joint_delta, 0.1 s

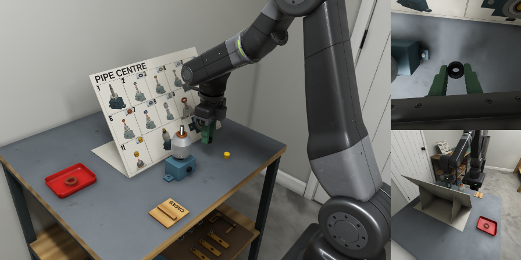R joints 6 35 89 0 56 -16, 528 -112 71, 0 0 -100, 18 -98 0, 26. Torso joints 419. Base. Camera 12 556 598, 56 -65 -51, -74 -67 5

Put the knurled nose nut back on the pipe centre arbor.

R492468482500551412474 B500500500
